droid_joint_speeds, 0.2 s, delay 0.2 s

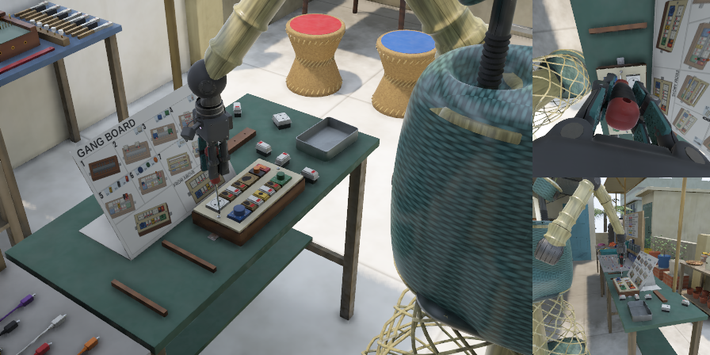R joints 149 -13 26 111 -6 -37 153, 623 75 1008, -1 0 -100, 87 -50 -1, 30. Torso joints 642. Base. Camera -111 1146 1905, 39 -71 -59, -88 -47 -2

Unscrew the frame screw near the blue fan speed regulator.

[-0.03, -0.04, 0.00, -0.02, 0.01, 0.02, 0.01, 1.00, 0.000, 0.000, 0.000, 0.00]
